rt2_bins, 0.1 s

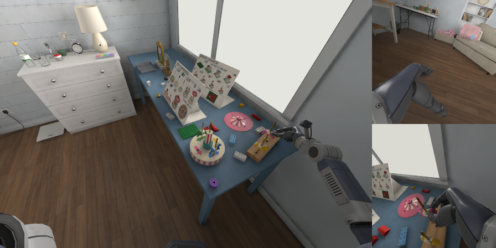R 614 -416 930, 56 52 -64, 68 -73 0, 0, tips 15 36 124, 16 58 125, 6 44 67, -10 40 59, -21 41 54. L 45 438 629, 37 67 -64, 87 -49 0, 96, tips 15 12 123, 21 -106 124, 4 -106 125, -13 -107 122, -28 -104 102. Base. Head 3 45. Camera 113 3 1470, 71 4 -71, 5 -100 0

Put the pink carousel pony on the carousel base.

0 130 138 143 128 128 122 255 128 128 128 128 128 128 128 128 128 128 128 128 128 128 128 128 128 128 128 128 128 0 128 128 128 128 128 128 128 128 128 128 128 128 128 128 128 128 128 128 128 128
